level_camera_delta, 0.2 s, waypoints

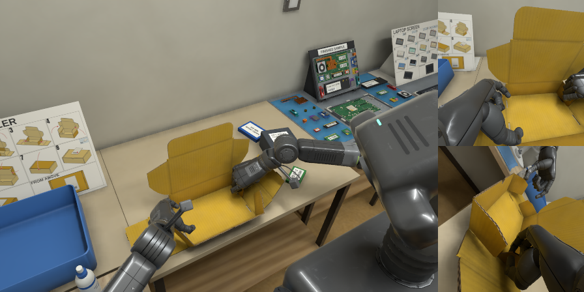R 86 755 665, -22 93 30, -87 -5 -48, 0, tips 17 37 106, 20 50 107, 6 45 62, -10 43 56, -22 41 51. L -82 687 504, 49 76 44, 62 6 -79, 45, tips 13 -5 121, 15 -88 123, 6 -44 74, -10 -40 66, -22 -39 60. Base. Camera 1566, 2 65 76, 100 -2 0

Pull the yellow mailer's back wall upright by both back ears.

R501503500500500500500t503518490i504482483m500500501r500500499l501499500 L502500499500501500501t500500500i500500500m500500500r500500501l500500500 B500500500
